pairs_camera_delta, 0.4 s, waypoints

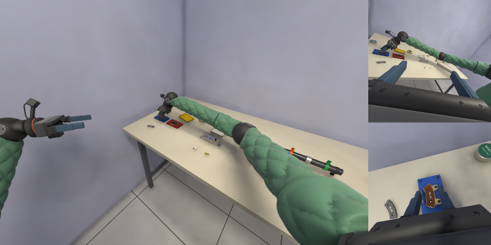R -181 -62 1034, -47 48 74, 61 -43 67, 41. L -389 -6 512, 91 -16 38, 41 27 -87, 110. Camera 1353, 0 -84 -55

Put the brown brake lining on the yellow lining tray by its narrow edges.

R: position x=+0 y=+4 z=+2 rotation rx=-0.2 ry=+0.0 rz=+0.0 | L: position x=+0 y=+0 z=+0 rotation rx=+0.0 ry=+0.0 rz=+0.1
